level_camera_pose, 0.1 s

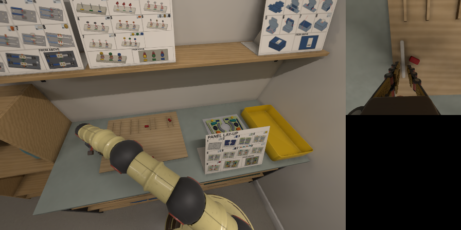R -479 856 367, 0 100 0, 98 0 19, 22. Base. Camera 903, 0 77 64, 100 -1 0
R380714342500600500598500519022 B500500500

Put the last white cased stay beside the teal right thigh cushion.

R380716342500600500598500519021
